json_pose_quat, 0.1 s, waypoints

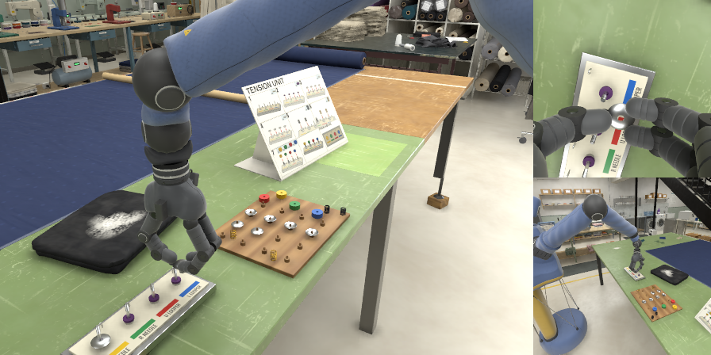R 733 -544 933, -1 0 -100, -100 -1 1, 12, tips 0 -22 159, 15 13 161, -15 13 161. Base. Camera 358 16 1422, 31 -85 -43, -94 -35 0
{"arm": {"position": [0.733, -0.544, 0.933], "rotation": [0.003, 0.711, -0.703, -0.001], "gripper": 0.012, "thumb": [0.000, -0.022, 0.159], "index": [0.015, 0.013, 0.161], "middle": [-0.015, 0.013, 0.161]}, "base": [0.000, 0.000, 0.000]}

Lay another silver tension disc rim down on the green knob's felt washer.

{"arm": {"position": [0.763, -0.475, 0.931], "rotation": [0.002, 0.675, -0.737, 0.000], "gripper": 0.000, "thumb": [0.000, -0.018, 0.156], "index": [0.015, 0.009, 0.159], "middle": [-0.015, 0.009, 0.159]}, "base": [0.000, -0.001, 0.000]}
